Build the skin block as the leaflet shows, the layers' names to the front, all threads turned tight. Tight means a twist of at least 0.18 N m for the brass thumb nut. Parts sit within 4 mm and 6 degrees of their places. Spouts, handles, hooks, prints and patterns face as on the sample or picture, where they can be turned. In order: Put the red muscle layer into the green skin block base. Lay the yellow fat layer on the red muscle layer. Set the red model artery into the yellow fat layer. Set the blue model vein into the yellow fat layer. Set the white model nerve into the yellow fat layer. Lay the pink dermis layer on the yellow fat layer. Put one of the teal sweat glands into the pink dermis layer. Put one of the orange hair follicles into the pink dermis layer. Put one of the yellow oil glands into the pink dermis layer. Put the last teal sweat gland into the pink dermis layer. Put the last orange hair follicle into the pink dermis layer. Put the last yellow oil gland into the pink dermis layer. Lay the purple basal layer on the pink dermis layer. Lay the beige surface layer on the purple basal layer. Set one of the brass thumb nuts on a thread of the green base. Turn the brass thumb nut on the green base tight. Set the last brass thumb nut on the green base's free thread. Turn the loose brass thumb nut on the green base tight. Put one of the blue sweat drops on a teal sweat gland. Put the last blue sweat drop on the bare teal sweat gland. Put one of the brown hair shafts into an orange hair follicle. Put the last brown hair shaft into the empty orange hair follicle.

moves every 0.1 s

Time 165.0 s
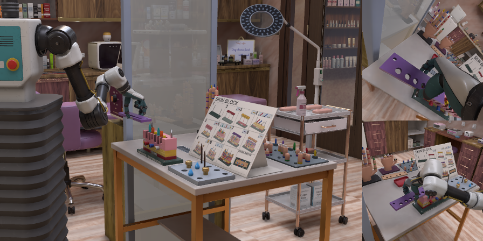C511 R445607831502600501582498557051t515513624i524579625m506579625r490543556l478542551e410592745

B507491482
B514481463
B519472448
B522467440
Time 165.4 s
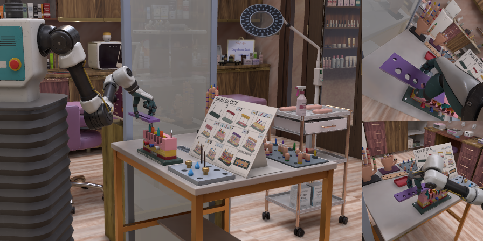C511 R460606825502600501587498549051t515513624i524579625m506579625r490543556l478542551e419592742

B522467440
B519472448
B513481464
B506492483
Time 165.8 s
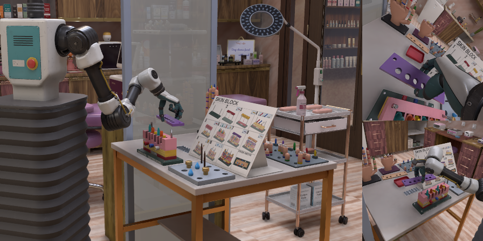C511 R489608813501600500594499535051t515513624i524579625m506579625r490543556l478542551e433592737

hold
hold
hold
hold
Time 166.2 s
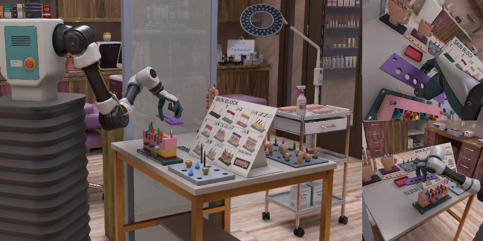C511 R486606812502600500594498535051t515513624i524579625m506579625r490543556l478542551e432592737

hold
hold
R499498500500499500500
R497497500
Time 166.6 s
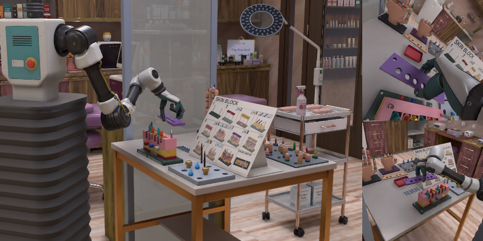C511 R488607812502600500594498535051t515513624i524579625m506579625r490543556l478542551e433592737

Rt500518497i499492499m501491498
hold
R499497499
R498490496500499500500
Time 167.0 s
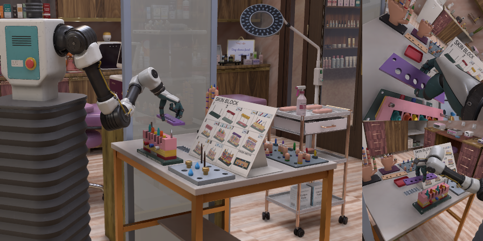C511 R488607812502600500593498536051t514513624i524579625m507579625r490543556l478542551e433592737

R494484492
R488488482500497500500
R481497472500495500500
R477505462500493500500
